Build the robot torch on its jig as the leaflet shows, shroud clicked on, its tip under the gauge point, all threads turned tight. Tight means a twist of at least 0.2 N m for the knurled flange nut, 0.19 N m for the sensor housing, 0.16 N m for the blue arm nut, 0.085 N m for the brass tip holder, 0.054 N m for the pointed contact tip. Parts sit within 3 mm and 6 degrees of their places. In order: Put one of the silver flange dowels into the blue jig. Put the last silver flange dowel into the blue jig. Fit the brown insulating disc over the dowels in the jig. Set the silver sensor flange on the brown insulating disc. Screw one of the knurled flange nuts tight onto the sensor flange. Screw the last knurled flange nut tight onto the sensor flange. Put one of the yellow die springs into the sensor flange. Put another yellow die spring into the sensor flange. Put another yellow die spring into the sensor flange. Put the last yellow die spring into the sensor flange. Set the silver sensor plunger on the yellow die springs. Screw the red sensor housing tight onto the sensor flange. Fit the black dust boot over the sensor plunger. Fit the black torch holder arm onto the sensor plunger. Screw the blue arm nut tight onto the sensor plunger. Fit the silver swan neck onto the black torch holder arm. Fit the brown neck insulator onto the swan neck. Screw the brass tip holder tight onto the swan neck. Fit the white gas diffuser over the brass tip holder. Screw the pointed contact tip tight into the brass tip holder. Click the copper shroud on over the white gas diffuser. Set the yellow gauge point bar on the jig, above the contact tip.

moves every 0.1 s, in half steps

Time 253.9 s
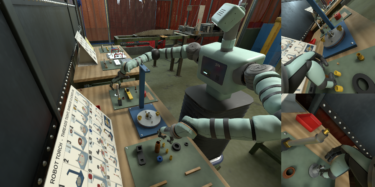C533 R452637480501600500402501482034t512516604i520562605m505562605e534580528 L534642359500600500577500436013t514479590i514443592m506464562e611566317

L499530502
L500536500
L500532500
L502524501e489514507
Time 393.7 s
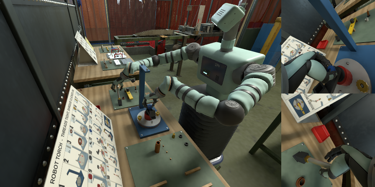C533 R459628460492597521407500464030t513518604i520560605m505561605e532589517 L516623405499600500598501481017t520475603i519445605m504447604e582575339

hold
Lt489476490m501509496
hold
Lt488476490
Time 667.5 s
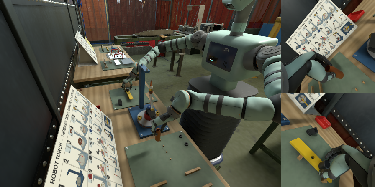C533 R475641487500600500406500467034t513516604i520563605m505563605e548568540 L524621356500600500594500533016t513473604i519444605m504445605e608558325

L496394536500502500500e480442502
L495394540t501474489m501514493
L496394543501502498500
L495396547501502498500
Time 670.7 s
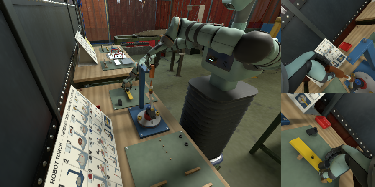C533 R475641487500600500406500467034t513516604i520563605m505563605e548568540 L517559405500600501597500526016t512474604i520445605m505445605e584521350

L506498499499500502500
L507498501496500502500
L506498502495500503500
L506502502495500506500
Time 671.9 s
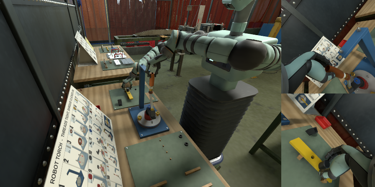C533 R475641487500600500406500467034t513516604i520563605m505563605e548568540 L518571405497600496597504526016t513474604i520445605m505445605e583527350

hold
hold
L501496498
hold
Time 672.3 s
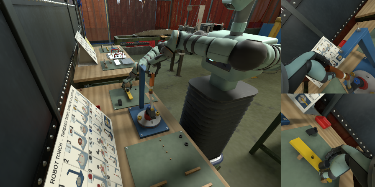C533 R475641487500600500406500467034t513516604i520563605m505563605e548568540 L518571406496600497597504526016t514474604i519445605m504446605e583527349

hold
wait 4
L504498498502500501500
L504500498504500501500
L504502498506500502500
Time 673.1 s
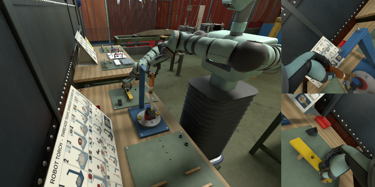C533 R475641487500600500406500467034t513516604i520563605m505563605e548568540 L518572406496600499597504526016t514474604i519445605m504446605e583528349

L503504497
L503506497t501475489
L503508500
L503508500
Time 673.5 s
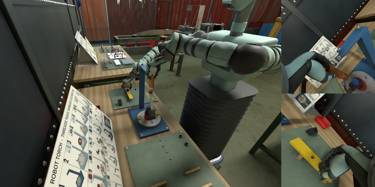C533 R475641487500600500406500467034t513516604i520563605m505563605e548568540 L517574405495600500597505526016t513474604i519445605m504446605e583529348

L503506500
L504506498
L504506498
L504506498
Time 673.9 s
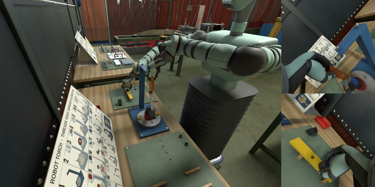C533 R475641487500600500406500467034t513516604i520563605m505563605e548568540 L517576405495600500597505526016t513474604i519445605m504446605e583531348

L503506500
L503506500
L503508500
L504508498
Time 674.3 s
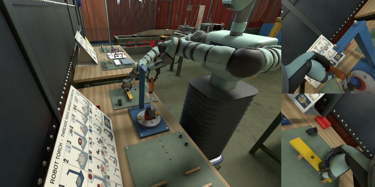C533 R475641487500600500406500467034t513516604i520563605m505563605e548568540 L517579406495600500597505526016t513474604i519445605m504446605e583532348

L503506497
L503506497
L503506500
L503506500
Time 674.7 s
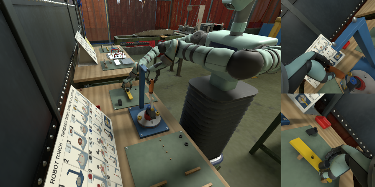C533 R475641487500600500406500467034t513516604i520563605m505563605e548568540 L517581405495600499597505526016t513474604i519445605m504446605e582533348

L503506500
L504504498
L504500498
hold
hold
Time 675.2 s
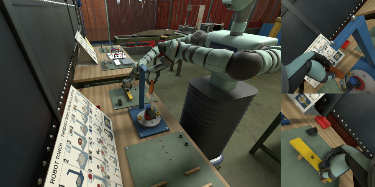C533 R475641487500600500406500467034t513516604i520563605m505563605e548568540 L517582405495600499597505526016t513474604i519445605m504446605e582534348

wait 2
L503502500
L503506500
L503510497
L503512497
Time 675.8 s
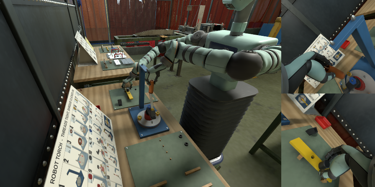C533 R475641487500600500406500467034t513516604i520563605m505563605e548568540 L517582406495600499597505526016t513474604i519445605m504446605e582535348

L503516497
L501518498
L501522498t503472488i499512496m501512495
L501498498
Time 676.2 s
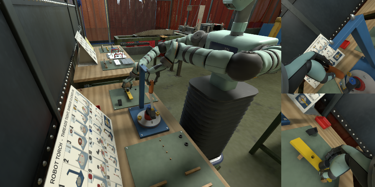C533 R475641487500600500406500467034t513516604i520563605m505563605e548568540 L517583406494600499596506526016t513474604i520445605m504446604e582536348

L503496497
hold
Lm499514494
hold
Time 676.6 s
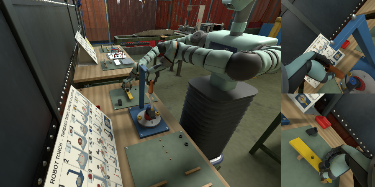C533 R475642487500600500406500467034t513516604i520563605m505563605e548568540 L517582405495600499596505526016t513474604i521445605m505445605e582535348

hold
hold
hold
L500500503498498499500
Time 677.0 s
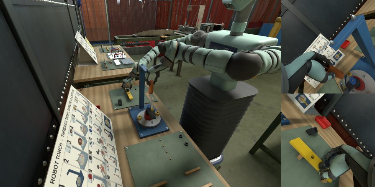C533 R475641487500600500406500467034t513516604i520563605m505563605e548568540 L517582406495600499596505526016t513473604i521445605m504445605e582535348

L498498509496494499500
L498498512494494498500
L498498512495494496500
L498496512495494496500
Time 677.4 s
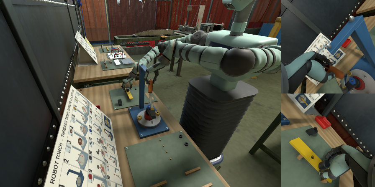C533 R475641487500600500406500467034t513516604i520563605m505563605e548568540 L516582408498600495595504530016t512473604i521445605m504445605e580533353

L497496510496494499500
hold
L502496501500500500500
L504496495
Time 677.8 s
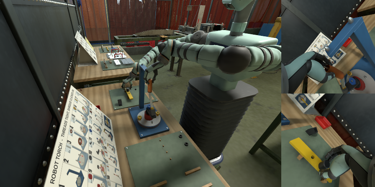C533 R475641487500600500406500467034t513516604i520563605m505563605e548568540 L516582409498600494595504532016t512473604i521445605m504445605e578532355

L508496491504502501500
L509496489506502502500t505474489i497513496m501515493
L506496489506502502500
L506496489506502502500
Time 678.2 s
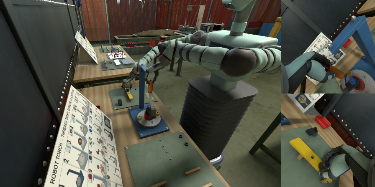C533 R475641487500600500406500467034t513516604i520563605m505563605e548568540 L516582407497600497595504531016t513473604i520444605m505445605e580533352

L506496489
L506496492502500501500
hold
L503496500
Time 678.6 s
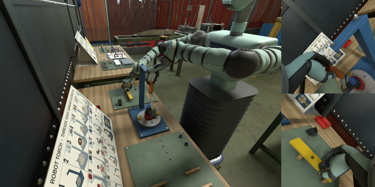C533 R475641487500600500406500467034t513516604i520563605m505563605e548568540 L517582406496600499595504530016t514474604i520444605m505445605e581534350

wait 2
Lt501480492i499511497m499511495
Lt500493498i500504499m500504498
Lt500501500i500499500m500499500
L503494500t500501500i499498500
Lt501501500i499498500m500498500
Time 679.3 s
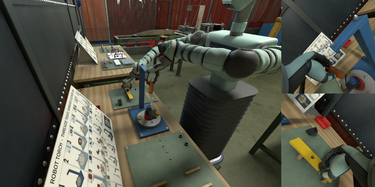C533 R475641487500600500406500467034t513516604i520563605m505563605e548568540 L517582406496600499595504530019t513475604i520443605m505444605e581534350

L504494498t500502500i500498500m500498500
L504484498t500507500i500495500m500494500
L503472500i500495500
L503460500i500497500m500497500
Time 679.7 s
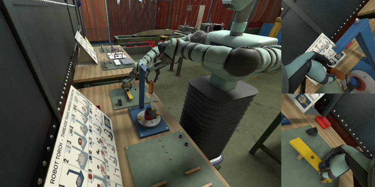C533 R475641487500600500406500467034t513516604i520563605m505563605e548568540 L517579406496600499595504530030t513481604i520438605m505439605e581532350

L504452498t499502500i500501500
L504456498t499501500i500501500
L504466498
L501480498
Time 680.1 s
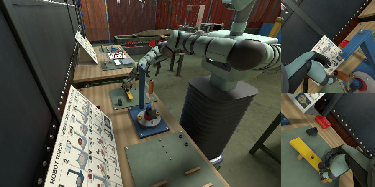C533 R475641487500600500406500467034t513516604i520563605m505563605e548568540 L517570406496600499595504530032t513483604i520438605m505438605e582527350

hold
hold
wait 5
Rt500504500i500495500m500496500
hold
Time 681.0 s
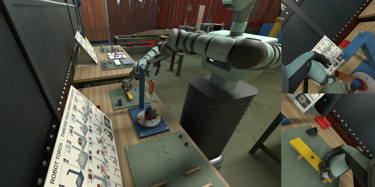C533 R475641487500600500406500467033t513516604i520562605m505562605e548568540 L517570406496600499595504530032t513483604i520438605m505438605e582526350

Rt500504500i500495500
Rt500504500i500495500m500496500
Ri500495500m500496500
Rt500503500i500495500
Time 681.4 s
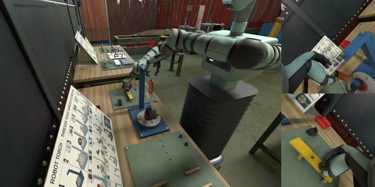C533 R475641487500600500406500467022t513521604i520555605m505557605e548568540 L517570406496600499595504530032t513483604i520438605m505438605e582526350

Rt500504500i500495500m500496500
Rt500499500i500499500m500496501
hold
Rt500506499i499496499m500499499
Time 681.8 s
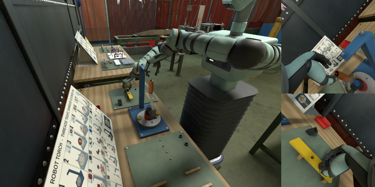C533 R475641487500600500406500467020t513520604i520553606m505553606e548568540 L517570406496600499595504530032t513483604i520438605m505438605e582526350

Rt501516496i499492497m500496497
Rt501520495i498490497m500495497
R503494500t501517495m500494497 L509498492
R503488500t501517495i498490497m500493497 L515500481
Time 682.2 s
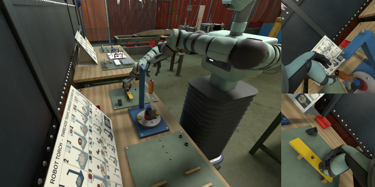C533 R475641487500600500406500467017t513524604i520552605m505554605e548568541 L518570405496600499595504531032t513483604i520438605m505438605e583526350

R503480497m500492497 L525502469501500498500
R503474497t502518494 L535504454501498498500
R504462498 L544506440
R507444495t503520493i498489496m499491497 L553506429500498497500
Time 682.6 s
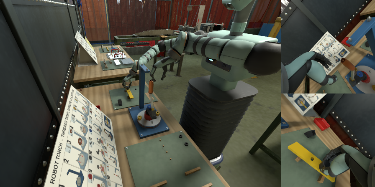C533 R475635487500600500406500467016t512524604i520552606m505554605e548565542 L525572394496600499595504531032t513483604i520438605m505438605e589527340

R508426491t503522492i498487495m499490496 L558508423501498496500
R509410486t503523491 L559510422
R511398483 L560510420500498497500
R514394480 L557508420
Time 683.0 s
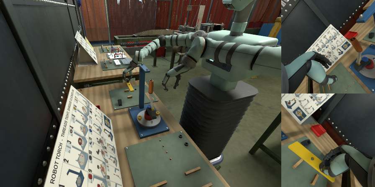C533 R477615484499600501406500467015t513525604i521552605m505554605e548556545 L538574377498600500594502533032t513483604i520438605m505438605e605528327

R514392480t503522492i497487495 L552508427501498496500
R512392482 L548508436
R512390482 L539506449500498497500
R511392480 L526502465
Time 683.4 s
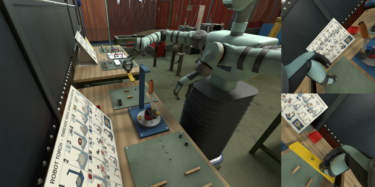C533 R479592480499600501406500467016t513524604i520552605m505554605e547545547 L547576364499600500594501534032t513483604i520438605m505438605e621528319

R510392482 L516500480
R511392483e493448486
R512392482e493448484 L504498498
R514392480e493458484 L503498500
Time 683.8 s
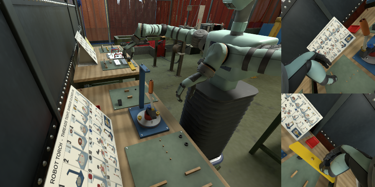C533 R481572476500600500406500467016t513524604i520552605m505554605e546534545 L548576362500600500594500534032t513483604i520438605m505438605e625528318

R517396473
R525404461
R534422443500498500500
R545450426
